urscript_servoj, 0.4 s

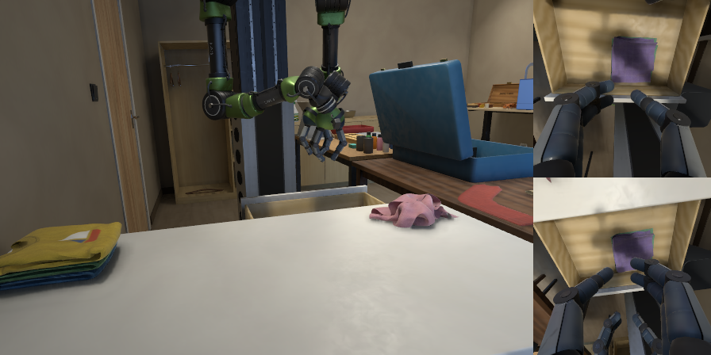R joints -33 -9 115 27 -80 141, 337 8 953, -9 -3 -100, -25 -97 5, 23, tips 0 -21 145, 12 20 147, -12 19 146. L joints -31 -32 130 40 -81 103, 220 41 952, 7 -7 -99, -27 -96 5, 23, tips 0 21 145, 12 -19 146, -12 -19 146. Torso joints 757. Base. Camera 1217 -603 1149, -89 40 -24, 42 91 -4
servoj([-0.5759, -0.1611, 1.9987, 0.4769, -1.3960, 2.4595]) # right
rq_move(209) # right
set_thumb([0.000, -0.021, 0.145]) # right
set_index([0.012, 0.020, 0.147]) # right
set_middle([-0.012, 0.019, 0.146]) # right
servoj([-0.5462, -0.5662, 2.2658, 0.7048, -1.4193, 1.8049]) # left
rq_move(209) # left
set_thumb([0.000, 0.021, 0.145]) # left
set_index([0.012, -0.019, 0.146]) # left
set_middle([-0.012, -0.019, 0.146]) # left
set_torso([0.757])
set_base([0.000, 0.000, 0.0000])

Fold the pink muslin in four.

servoj([-0.5705, -0.1757, 2.0159, 0.4809, -1.3959, 2.4540]) # right
rq_move(208) # right
set_thumb([0.000, -0.021, 0.146]) # right
servoj([-0.5791, -0.5686, 2.2713, 0.6915, -1.4006, 1.8314]) # left
rq_move(210) # left
set_thumb([0.000, 0.021, 0.146]) # left
set_index([0.012, -0.019, 0.147]) # left
set_middle([-0.012, -0.019, 0.147]) # left
set_base([0.055, 0.045, -0.1070])
